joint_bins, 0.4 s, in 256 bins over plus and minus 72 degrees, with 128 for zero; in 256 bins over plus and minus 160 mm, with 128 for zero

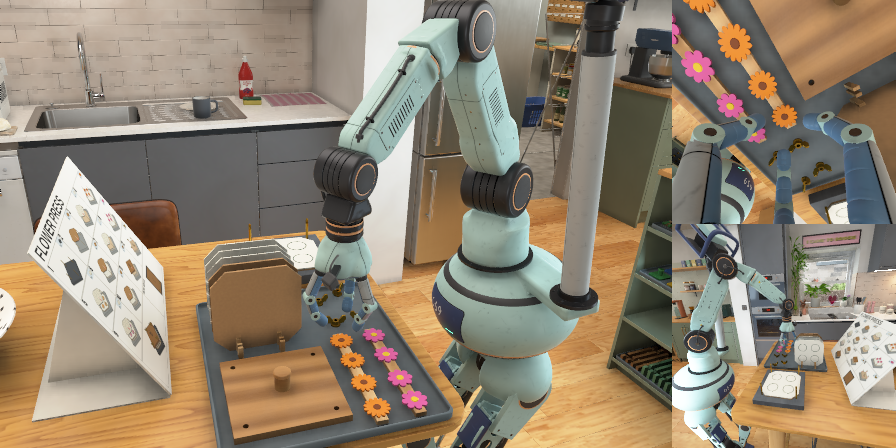R joints -30 18 105 -4 51 93, 396 228 1019, -1 -1 -100, 49 -87 0, 50, tips 0 -33 147, 29 17 147, -28 16 147. Torso joints 287. Base. Camera 654 996 1545, -28 -87 -40, -96 29 2

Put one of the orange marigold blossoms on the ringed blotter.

128 129 128 128 127 128 89 128 128 128 128 128 128 128 128 128 128 128 128 128
